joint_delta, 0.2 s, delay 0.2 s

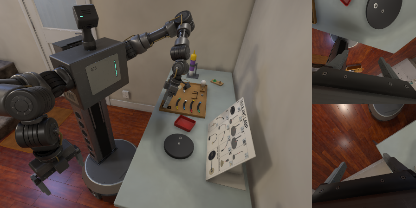R joints 147 55 -140 110 -81 28 134, 438 -457 321, 0 1 -100, 0 100 1, 110. L joints 124 33 -126 119 -39 29 -147, 437 144 252, -18 -38 -91, 57 -80 22, 90. Torso joints 709. Base. Camera 857 -533 863, -46 64 -62, 81 59 0

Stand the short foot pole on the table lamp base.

R500502499501500498500500 L384732521515435509578433 T501 B500500500
